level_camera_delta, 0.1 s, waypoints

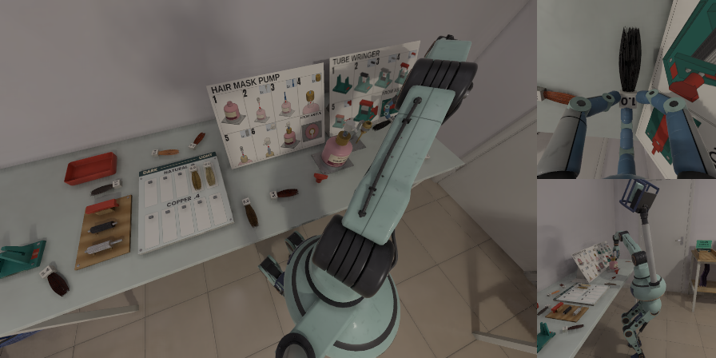R 543 525 625, 0 100 0, 4 0 100, 19, tips 0 -18 147, 18 13 147, -11 7 144. Base. Camera 598, 0 86 52, 100 0 0

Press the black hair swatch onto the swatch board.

R492410499500500500486t500519491i479483486m515491491 B500500500
